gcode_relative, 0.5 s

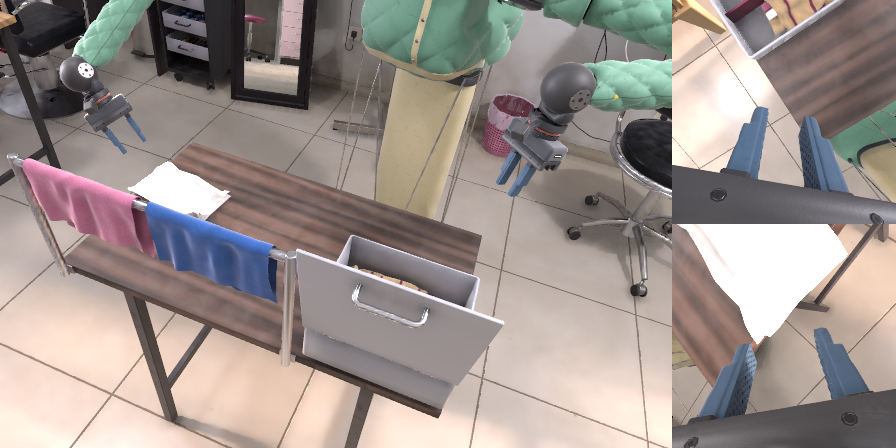R 731 -464 837, -16 55 -82, 86 -33 -39, 50. L 488 456 1073, 17 -9 -98, -49 -87 0, 28. Camera 1330 587 1653, -62 -38 -69, -60 80 10

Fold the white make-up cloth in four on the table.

T1 G91 G1 X5.0 Y-6.7 Z-13.3 A6.1 B12.6 C-9.1 S50.0
